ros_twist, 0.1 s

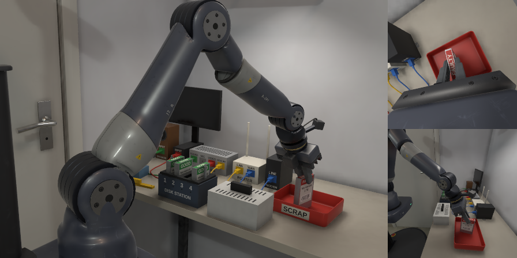R 631 -206 99, 50 -13 -86, -26 -96 0, 14. Camera -370 -500 460, 81 54 -23, 56 -83 3

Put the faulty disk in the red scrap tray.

twist: {linear: {x: 0.000, y: 0.000, z: -0.005}, angular: {x: 0.00, y: -0.01, z: -0.04}}
gripper: {position: 0.000}
